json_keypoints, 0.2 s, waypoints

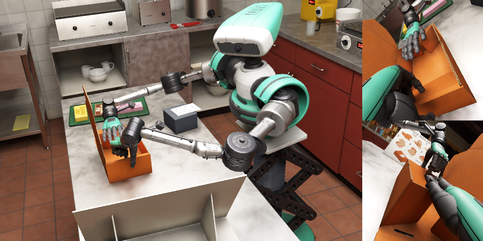R 597 -105 13, -3 56 -83, 12 83 55, 27, tips 50 106 74, 27 143 97, 4 154 102, -18 145 97, -40 123 86. L 600 100 74, 3 -9 -100, -20 98 -9, 25, tips 15 -19 124, 15 -75 125, 6 -44 74, -10 -40 66, -22 -39 59. Base. Camera 749 1283 842, -25 -85 -47, -95 32 -6
{"right": {"points": [601.0, -172.3, 112.9, 593.9, -125.1, 0.3, 599.7, -85.8, 26.4], "thumb": [49.6, 106.0, 73.6], "index": [26.9, 143.2, 96.7], "middle": [4.4, 153.7, 101.7], "ring": [-17.5, 144.6, 97.4], "little": [-39.8, 122.6, 85.6]}, "left": {"points": [595.6, 110.5, 193.1, 595.0, 121.7, 71.5, 604.0, 78.1, 75.7], "thumb": [14.8, -19.5, 124.2], "index": [15.3, -74.8, 125.2], "middle": [6.5, -43.5, 73.8], "ring": [-10.2, -40.2, 65.9], "little": [-21.7, -38.6, 59.2]}, "base": [0.0, 0.0, 0.000]}

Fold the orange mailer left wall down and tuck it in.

{"right": {"points": [603.7, -172.2, 92.6, 594.0, -126.8, -20.9, 600.9, -84.9, 6.4], "thumb": [49.6, 102.9, 78.5], "middle": [4.4, 152.8, 102.3], "ring": [-17.5, 144.7, 97.3], "little": [-40.6, 120.9, 87.5]}, "left": {"points": [601.4, 106.3, 183.2, 600.2, 117.7, 62.3, 607.3, 81.2, 64.6], "thumb": [15.8, -24.2, 123.2], "index": [15.6, -68.5, 124.2], "middle": [6.5, -43.5, 71.3], "ring": [-10.3, -40.2, 63.4], "little": [-20.7, -39.6, 56.8]}, "base": [0.1, 0.1, 0.000]}
